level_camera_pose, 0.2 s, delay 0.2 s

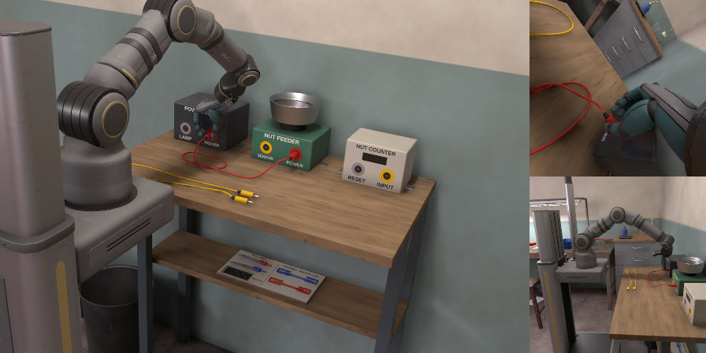R -118 529 1477, 5 99 10, -91 0 42, 22, tips 12 22 105, 17 57 105, 3 57 105. Base. Camera 1381, 3 40 92, 100 -7 0
R471632619505599510409500542022t500500500i500500500m500500500 B500500500

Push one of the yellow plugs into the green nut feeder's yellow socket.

R474627607507599509420501560024t500499500i500501500m500501500
